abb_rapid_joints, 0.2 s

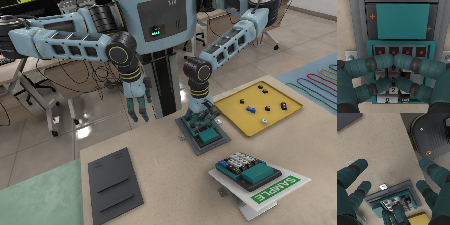R joints 117 64 -117 130 -82 81 88, 369 -216 134, 0 0 -100, -90 43 0, 70, tips 19 -43 131, 19 43 131, -19 43 131, -19 -43 131. L joints 89 11 -106 92 -101 72 -6, 455 -25 30, 16 0 -99, -1 -100 0, 0, tips 19 6 108, 19 -7 108, -19 -10 109, -19 10 110. Torso joints 699. Base. Camera 817 -248 543, -67 18 -72, 39 91 -13
T_ROB_R: MoveAbsJ [117.2,63.5,-117.1,130.0,-82.4,80.6,88.4], vmax, fine, tool0;
T_ROB_R: g_MoveTo 69.9;
T_ROB_R: Set_thumb [18.7,-43.3,131.2];
T_ROB_R: Set_index [18.6,42.7,131.4];
T_ROB_R: Set_middle [-18.6,43.1,131.1];
T_ROB_R: Set_ring [-18.6,-43.4,130.9];
T_ROB_L: MoveAbsJ [89.1,10.7,-106.3,91.7,-101.4,72.3,-6.1], vmax, fine, tool0;
T_ROB_L: g_MoveTo 0.0;
T_ROB_L: Set_thumb [18.6,6.4,108.2];
T_ROB_L: Set_index [18.6,-7.0,108.4];
T_ROB_L: Set_middle [-18.6,-9.9,109.3];
T_ROB_L: Set_ring [-18.6,10.1,109.9];
Set_torso [699.1];
Set_base [0.0,0.0,0.0];

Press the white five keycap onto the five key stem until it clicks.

T_ROB_R: MoveAbsJ [117.2,63.5,-117.1,130.1,-82.5,80.6,88.5], vmax, fine, tool0;
T_ROB_R: Set_thumb [18.7,-43.9,130.5];
T_ROB_R: Set_index [18.6,43.2,131.1];
T_ROB_R: Set_middle [-18.6,42.8,131.2];
T_ROB_R: Set_ring [-18.6,-43.3,130.9];
T_ROB_L: MoveAbsJ [90.2,11.8,-105.9,93.3,-101.1,73.1,-5.4], vmax, fine, tool0;
T_ROB_L: g_MoveTo 10.1;
T_ROB_L: Set_thumb [18.6,14.5,109.3];
T_ROB_L: Set_index [18.6,-14.6,109.4];
T_ROB_L: Set_middle [-18.6,-14.3,109.2];
T_ROB_L: Set_ring [-18.6,14.6,108.8];
